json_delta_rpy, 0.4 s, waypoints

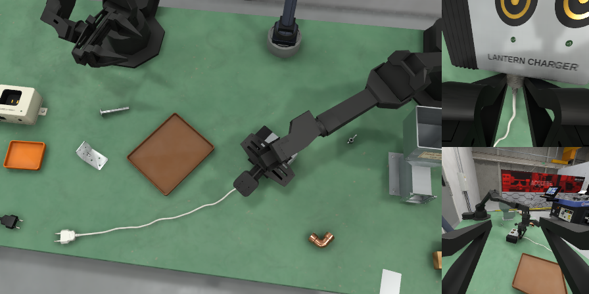R 279 -336 291, 22 98 0, 97 -22 9, 66. L 405 -11 15, -14 -20 -97, 52 82 -24, 16. Camera 773 -14 1055, -36 -10 -93, -19 98 -3

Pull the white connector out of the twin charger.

{"right": {"position": {"x": 5.5, "y": 8.3, "z": -7.6}, "rotation": {"roll": -4.2, "pitch": -6.7, "yaw": 1.5}}, "left": {"position": {"x": -1.9, "y": -1.0, "z": 5.2}, "rotation": {"roll": -0.3, "pitch": 0.7, "yaw": 1.4}, "grip": 0.09}}
